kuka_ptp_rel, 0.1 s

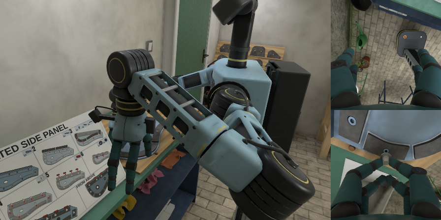R joints 62 19 -71 82 -106 84 42, 486 -5 894, -7 25 -97, -97 -25 0, 7, tips 18 -12 131, 19 12 131, -19 6 130, -19 -6 130. L joints 104 107 -73 130 -73 115 -63, 272 410 1123, 0 0 -100, 0 -100 0, 112, tips 19 66 131, 19 -66 131, -19 -66 131, -19 66 131. Torso joints 724. Base. Camera 118 825 1444, 19 -90 -38, -97 -22 5

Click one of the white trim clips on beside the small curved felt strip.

R: PTP_REL {A1 -0.50, A2 -0.08, A3 -0.34, A4 -0.40, A5 -0.35, A6 -0.69, A7 -0.29}
R: GRIP(0.0)
